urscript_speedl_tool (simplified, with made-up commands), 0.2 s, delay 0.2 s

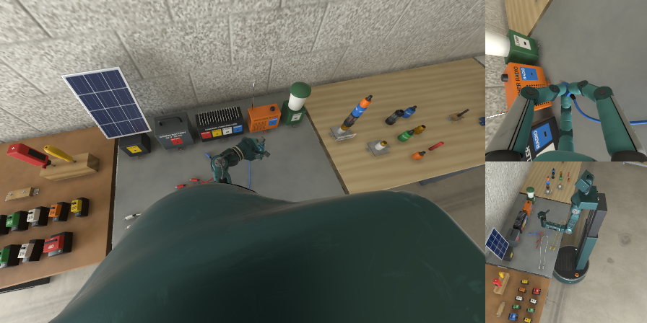R 82 704 412, 56 68 47, -52 73 -44, 5, tips 0 -9 150, 11 6 150, -9 5 151. Base. Head -25 64. Camera 786, 0 90 44, 100 0 0

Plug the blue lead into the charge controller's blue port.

speedl(in_tool([-0.104, 0.034, -0.037, 0.01, -0.13, -0.13]), a=5)
rq_move(232)
set_thumb([0.000, 0.000, 0.000])
set_index([0.000, 0.000, 0.000])
set_middle([0.000, 0.000, 0.000])
set_base([-0.037, 0.001, -0.19])
set_head([0.00, 0.00])
